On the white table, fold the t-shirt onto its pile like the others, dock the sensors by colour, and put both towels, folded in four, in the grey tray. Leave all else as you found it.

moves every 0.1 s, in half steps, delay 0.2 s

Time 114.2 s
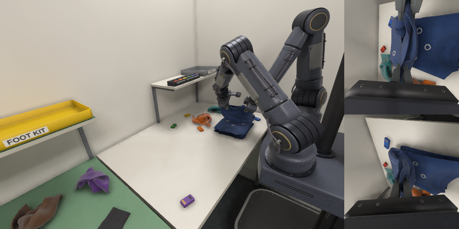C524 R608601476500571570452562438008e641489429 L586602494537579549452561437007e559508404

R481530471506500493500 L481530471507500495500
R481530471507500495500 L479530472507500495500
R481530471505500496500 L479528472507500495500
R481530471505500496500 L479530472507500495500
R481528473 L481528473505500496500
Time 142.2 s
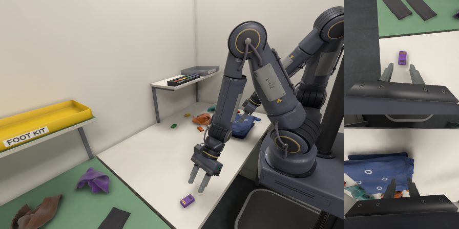C524 R595607459465590527439500421031e646492406 L512622358453582468444500583045e555497372

L489524493
L486528492
L486528492
L487526494
L489524493
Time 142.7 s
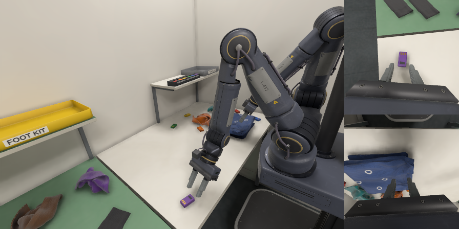C524 R595607459465590527439500421031e646492406 L509628357453582468444500583042e547503374

L492518495500502500500
L496512495
L499506496
hold
hold
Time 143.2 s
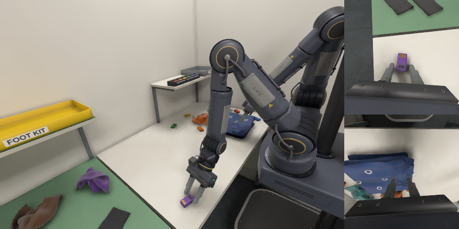C524 R595607459465590527439500421031e646492406 L507633355453582468444500583042e542507374

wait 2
L503498501500500500460
L503498501500500500460
L502498499500500500460
hold
L502498499499500503464
hold
L503498501500500500500
